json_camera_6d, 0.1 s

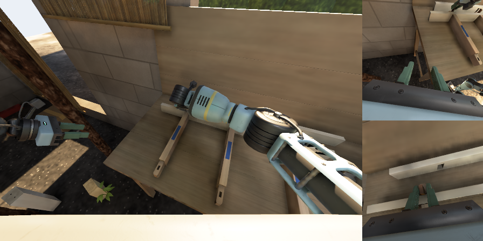R 46 -83 680, 24 7 97, 92 29 -25, 19. L -395 42 483, 51 11 86, 70 52 -48, 46. Base. Head 0 48. Camera 530, 0 -67 -74
{"right": {"position": [0.046, -0.083, 0.680], "rotation": [0.295, -0.955, -0.007, 0.924, 0.287, -0.251], "gripper": 0.019}, "left": {"position": [-0.395, 0.042, 0.483], "rotation": [0.500, -0.846, -0.187, 0.704, 0.522, -0.482], "gripper": 0.046}, "base": [0.000, 0.000, 0.000], "head": [-0.002, 0.839]}

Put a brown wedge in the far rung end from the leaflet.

{"right": {"position": [0.046, -0.091, 0.673], "rotation": [0.296, -0.955, -0.005, 0.924, 0.288, -0.250], "gripper": 0.019}, "left": {"position": [-0.395, 0.041, 0.482], "rotation": [0.500, -0.846, -0.188, 0.704, 0.523, -0.482], "gripper": 0.046}, "base": [0.000, 0.000, 0.000], "head": [-0.003, 0.839]}
